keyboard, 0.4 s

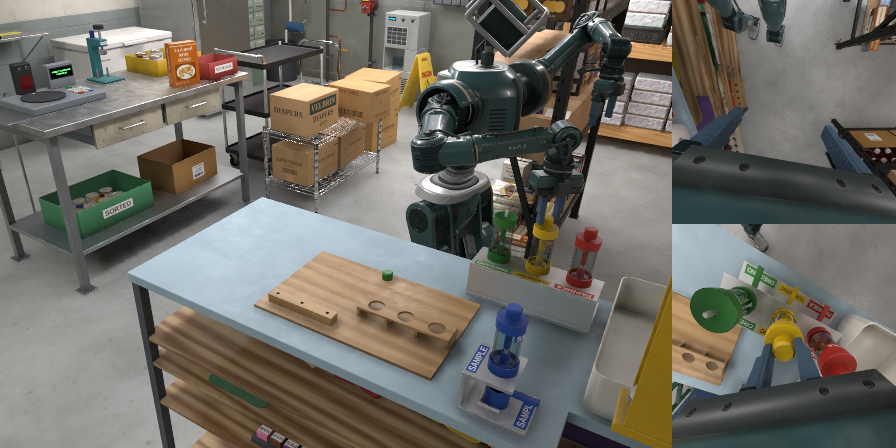R 522 617 1204, 1 100 -1, 99 0 14, 29. L 828 510 1689, 0 100 0, 72 0 69, 110. Base. Camera 861, 1 47 88, 100 -1 0

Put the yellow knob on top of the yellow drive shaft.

R> d1 f1 z12
